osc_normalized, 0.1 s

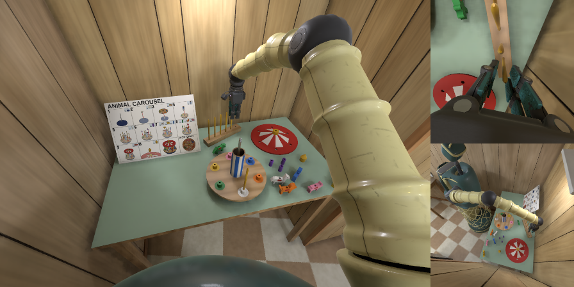R 961 -64 134, 0 0 -100, 97 25 0, 26. Base. Head 3 43. Camera 133 4 675, 73 3 -68, 5 -100 0

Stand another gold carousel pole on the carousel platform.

[0.000, 0.000, 0.000, 0.000, 0.000, 0.000, 1.00, 0.000, 0.000, 0.000, 0.000, 0.000]
